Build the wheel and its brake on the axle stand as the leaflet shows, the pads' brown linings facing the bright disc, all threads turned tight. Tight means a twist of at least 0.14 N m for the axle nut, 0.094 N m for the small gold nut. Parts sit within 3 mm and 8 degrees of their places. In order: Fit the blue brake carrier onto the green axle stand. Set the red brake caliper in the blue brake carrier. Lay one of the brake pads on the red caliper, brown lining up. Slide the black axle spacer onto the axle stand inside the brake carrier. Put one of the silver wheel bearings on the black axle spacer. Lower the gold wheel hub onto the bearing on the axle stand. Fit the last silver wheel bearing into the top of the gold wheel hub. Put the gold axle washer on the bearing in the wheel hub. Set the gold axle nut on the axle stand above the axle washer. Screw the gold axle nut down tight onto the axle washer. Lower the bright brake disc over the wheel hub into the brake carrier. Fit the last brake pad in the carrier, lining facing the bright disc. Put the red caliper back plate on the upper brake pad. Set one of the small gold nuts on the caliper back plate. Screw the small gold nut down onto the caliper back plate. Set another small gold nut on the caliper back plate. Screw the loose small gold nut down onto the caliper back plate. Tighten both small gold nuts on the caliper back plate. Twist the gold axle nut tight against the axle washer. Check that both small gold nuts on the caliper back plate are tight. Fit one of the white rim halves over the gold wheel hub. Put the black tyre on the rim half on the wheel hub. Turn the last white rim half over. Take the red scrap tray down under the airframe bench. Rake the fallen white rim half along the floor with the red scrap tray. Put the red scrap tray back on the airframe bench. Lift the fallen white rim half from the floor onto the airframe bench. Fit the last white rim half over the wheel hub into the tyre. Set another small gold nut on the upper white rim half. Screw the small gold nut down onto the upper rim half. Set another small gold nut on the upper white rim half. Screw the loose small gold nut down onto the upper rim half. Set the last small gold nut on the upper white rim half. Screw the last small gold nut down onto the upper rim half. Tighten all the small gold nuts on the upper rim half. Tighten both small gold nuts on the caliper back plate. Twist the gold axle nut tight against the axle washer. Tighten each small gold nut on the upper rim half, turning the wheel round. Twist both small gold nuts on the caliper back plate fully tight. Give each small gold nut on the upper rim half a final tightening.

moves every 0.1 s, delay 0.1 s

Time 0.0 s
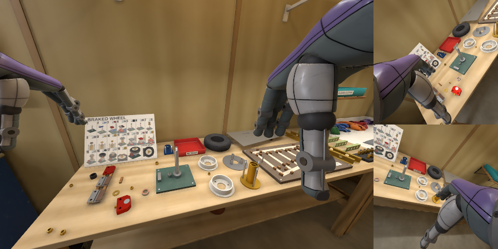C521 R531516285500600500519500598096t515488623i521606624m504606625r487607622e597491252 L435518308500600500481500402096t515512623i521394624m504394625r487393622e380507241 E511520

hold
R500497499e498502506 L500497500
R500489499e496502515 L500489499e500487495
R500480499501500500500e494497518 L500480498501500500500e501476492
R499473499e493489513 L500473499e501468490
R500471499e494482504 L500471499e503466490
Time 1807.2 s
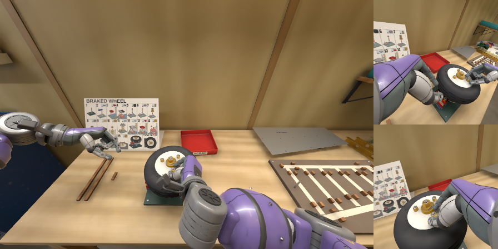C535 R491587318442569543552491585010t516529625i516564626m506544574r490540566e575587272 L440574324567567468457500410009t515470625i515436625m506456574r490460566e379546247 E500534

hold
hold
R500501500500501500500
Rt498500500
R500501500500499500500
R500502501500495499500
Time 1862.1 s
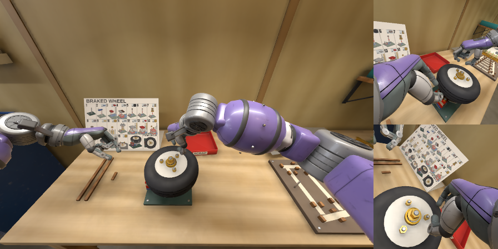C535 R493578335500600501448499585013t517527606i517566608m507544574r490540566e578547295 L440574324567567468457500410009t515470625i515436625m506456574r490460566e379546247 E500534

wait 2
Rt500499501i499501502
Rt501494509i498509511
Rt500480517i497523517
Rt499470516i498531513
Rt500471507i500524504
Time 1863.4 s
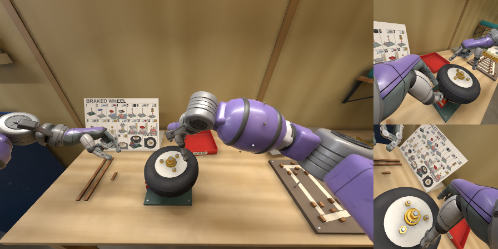C535 R493578335500600501448499585070t515488623i515601625m507544574r490540566e578546295 L440574324567567468457500410009t515470625i515436625m506456574r490460566e379546247 E500534

R500500492511490496500t500511501i500490500 L501500501501500501500
R500500490514488496500t500515501i500491500 L509500505504501506500
R500501489515487496500t500514500i500494498 L517500509509502511500
R501501489515487496500t500513500i500493499 L522500512512503514500
R501501489515486495500t500513500i500489500 L523500513512503516500
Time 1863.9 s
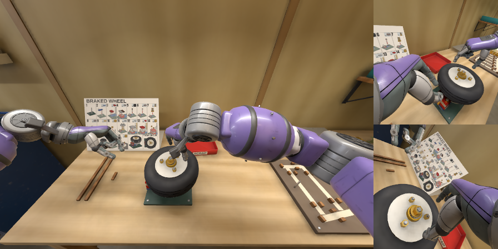C535 R493578332504598519435488575049t515503624i515590626m507544574r490540566e581547294 L443574326561573471455502410009t515470625i515436625m506456574r490460566e380547249 E500534

R500501490514487495500t500513500i500487500 L523500513512502516500
R500501490514487496500t500511500i500488500e511499495 L522501512512502515500
R501501490514487496500t500509500i500488500 L522501512512502515500
R501501490514487496500t500508500i500495500 L522501512512503515500
R501501490514487496500t500502500i500495500 L523501513512503515500
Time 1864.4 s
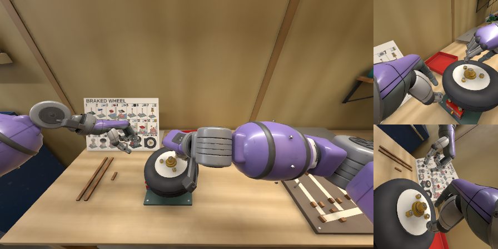C535 R493578327504589545418477552022t515521624i515572625m507544574r490540566e587547291 L454575333537592486450507414009t515470625i515436625m506456574r490460566e384549258 E500534

R501502490515487495500t500503500i500497500 L523502512512502515500
R501502490515487495500i500496499 L523502512512502516500
R501502490515486496500t501513497i502487497m500500498r500500498 L522502512512503516500
R502502491514487496500t500501500i500499500m500500501r500500501 L522502512512503515500
R502504490514487496500t501508498i501493498m500500499r500500499 L523502512512503515500
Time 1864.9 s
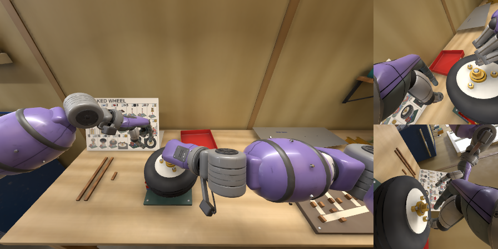C535 R493578323497574567406474524010t515529624i516563624m507544573r490540565e593549286 L465576340510599506443511418009t515470625i515436625m506456574r490460566e392551270 E500534

R501504490514487496500t499495501i499506501m500500501r500500501 L523503512512502515500
R501505491515487496500i499505501 L522503512512502515500
R502506492514487496500 L521503511512503515500
R502506491514487495500e513500488 L520503510511503514500e521500518
R502507491514487495500e512500489 L512502506507501508500
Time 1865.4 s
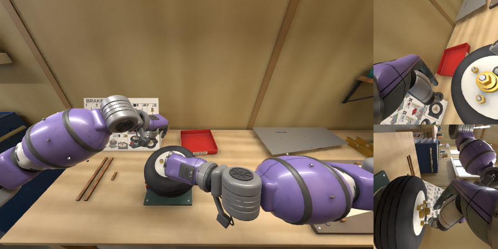C535 R494579318484555582402479495012t515528624i515566625m507544574r490540566e600552280 L475577347484595527436511424009t515470625i515436625m506456574r490460566e403553281 E500534

R502507491515487496500e511502488 L504500503502500503500
R501509492515487496500e511504487 L500501500
R501508492515487496500
R502509493514487496500
R502508494512488496500
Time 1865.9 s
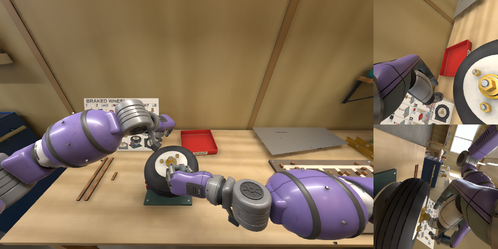C535 R494583314467533589406492468013t515527624i515566625m507544574r490540566e605554274 L478578349477592533435511425009t515470625i515436625m506456574r490460566e407553284 E500534

R502505496508492497500
hold
hold
hold
hold
R498504504
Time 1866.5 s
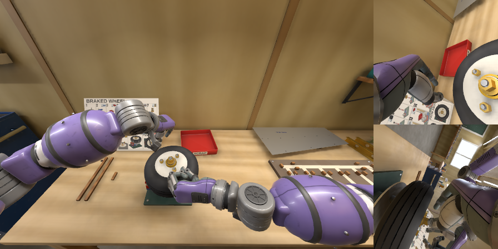C535 R494584312458524588410501457013t515527624i515566625m507544574r490540566e608554271 L478578349478592533435511425009t515470625i515436625m506456574r490460566e407553284 E500534

R496507508
R494508510
R495506509
R496504508
R497502507
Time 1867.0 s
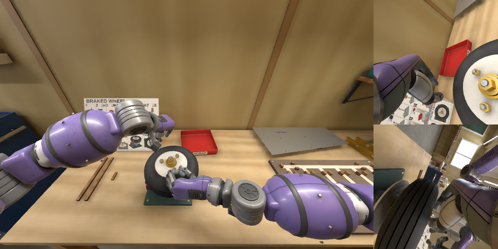C535 R492587316458524588410500457013t515527624i515566625m507544574r490540566e605556272 L478578349478592533435511425009t515470625i515436625m506456574r490460566e407553284 E500534

R498501504
hold
R500500500
hold
Rt500502500i500498500
R500501500t500505500i500496500
hold
R499501499t500504500i500496500
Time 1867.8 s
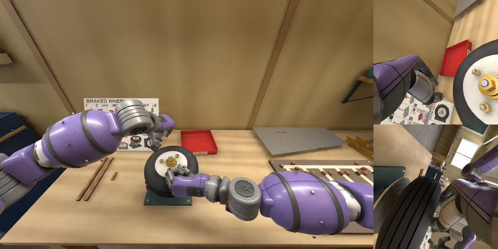C535 R491588318458524588410500457010t515529624i515564625m507544574r490540566e604557273 L478578349478592533435511425009t515470625i515436625m506456574r490460566e407553284 E500534

Rt500503500i500496500
Rt500503500i500496500
Rt500503500i501496500
Rt500499500i500499500
Rt501504498i501495498r500500499
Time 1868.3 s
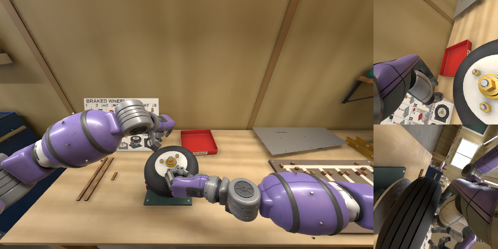C535 R491588317458524588410500457003t515533624i516559626m507544574r490540566e604557273 L478578349478592533435511425009t515470625i515436625m506456574r490460566e407553284 E500534

Rt501510497i502490497m500500497r500500497
Rt501514496i502487495
Rm500500497r500500497
Ri502487495m500500497r500500497
Rm500500497
Rm500500497r500500497
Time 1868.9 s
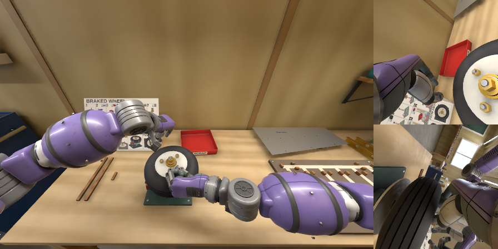C535 R491588318458524588410500457001t515535624i516558625m507544569r490540561e604557273 L478578349478592533435511425009t515470625i515436625m506456574r490460566e407553284 E500534

Rt501513496m500500497
Rt502516494i503484494m500500497r500501497
R500500500500501500500t503525489i505475488m500500497
R500500500500502500500t503528487i505472486r500501498
R500500500500504500500m500501498r500501499
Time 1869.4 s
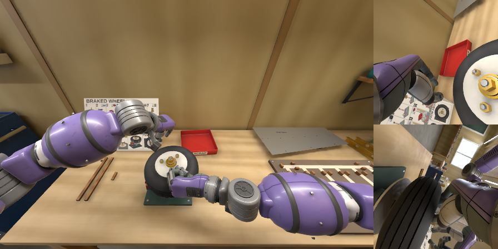C535 R491588318459524588409500458000t515536623i516558625m507544565r490541557e604557273 L478578349478592533435511425009t515470625i515436625m506456574r490460566e407553284 E500534

R499500499500506500500r500501499
R499500499500508500500r500501499
R499500500500509500500
R499500500500510500500
R498500499500510500500
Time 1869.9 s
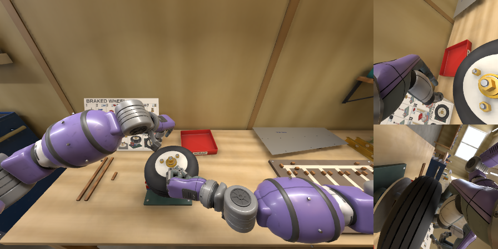C535 R491588318470524592405500469000t515536624i516558625m507545563r490543556e602560274 L478578349478592533435511425009t515470625i515436625m506456574r490460566e407553284 E500534

R498500499500510500500
R499500500500510500500
R499500500500510500500
R499500500501510500500e486510506
R499500500501508500500
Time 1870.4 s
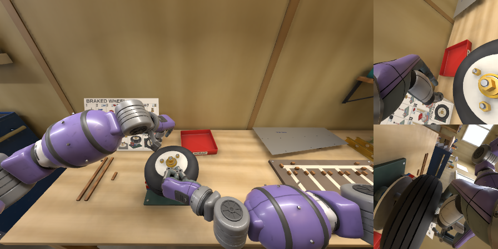C535 R491588318487525596401500487001t515536624i516557625m507545563r490543556e596566276 L478578349478592533435511425009t515470625i515436625m506456574r490460566e407553284 E500534

R500500500500507500500
hold
R500500500
hold
Rt504528487m500500499
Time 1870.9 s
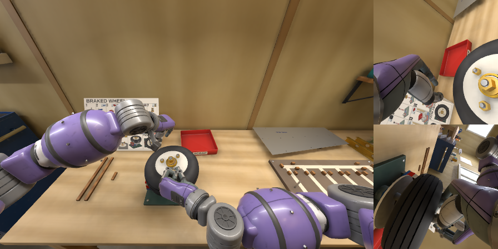C535 R491588317494524597400500494001t515536624i516557625m507545563r490543556e592569278 L478578349478592533435511425009t515470625i515436625m506456574r490460566e407553284 E500534

hold
R500500500500502500500
R500500500500504500500
R500500500500507500500
R499500500500509500500
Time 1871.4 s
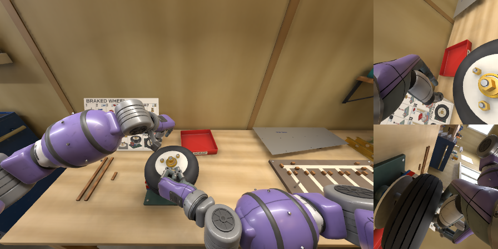C535 R490588317498524597400500498001t515536624i516558625m507545563r490543556e590570278 L478578349478592533435511425009t515470625i515436625m506456574r490460566e407553284 E500534

R499500500500511500500
R499500500500511499500
R500500500500510499500
R500500500500508500500
hold
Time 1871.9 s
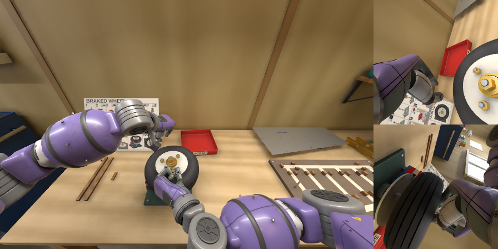C535 R490588317514525596401500514001t515536624i516558625m507545563r490543556e582576279 L478578349478592533435511425009t515470625i515436625m506456574r490460566e407553284 E500534

hold
hold
R501500500501502500500
R501500501501504500500
R500500501500506500500
